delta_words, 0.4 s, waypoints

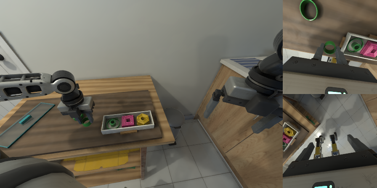R 253 250 174, 0 100 0, 92 0 -40, 110. L -251 399 278, -1 100 0, 99 1 13, 37. Base. Camera 1289, 0 66 75, 100 0 0

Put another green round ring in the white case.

R right 0 L right 87 away 17 tipaway 0 close 5 B500500500
